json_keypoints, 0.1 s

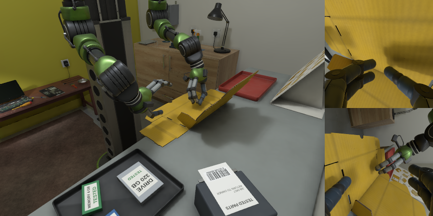R 371 -107 104, -2 94 -34, 3 34 94, 94, tips 0 -55 146, 12 56 147, -12 56 147. L 419 58 43, 37 -56 -74, 26 83 -50, 13, tips 0 17 146, 12 -13 146, -12 -13 146. Base. Camera 794 -556 435, -59 62 -52, 74 68 -3
{"right": {"points": [373.6, -220.1, 144.1, 369.7, -126.5, 49.8, 372.8, -87.8, 157.3], "thumb": [0.0, -55.1, 146.1], "index": [11.5, 56.2, 147.2], "middle": [-11.5, 56.2, 147.2]}, "left": {"points": [374.8, 124.7, 131.8, 423.3, 71.3, 34.4, 414.7, 43.7, 51.0], "thumb": [0.0, 17.2, 146.4], "index": [11.5, -13.2, 146.2], "middle": [-11.5, -13.2, 146.2]}, "base": [0.0, 0.0, 0.000]}

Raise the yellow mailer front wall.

{"right": {"points": [343.1, -212.7, 128.4, 327.3, -113.3, 47.2, 340.1, -83.8, 137.9], "thumb": [0.0, -45.0, 145.5], "index": [11.5, 45.8, 146.6], "middle": [-11.5, 45.8, 146.6]}, "left": {"points": [413.2, 129.9, 142.6, 427.8, 80.7, 33.0, 424.7, 53.9, 49.1], "thumb": [0.0, 15.7, 146.0], "index": [11.5, -13.5, 146.3], "middle": [-11.5, -13.5, 146.3]}}
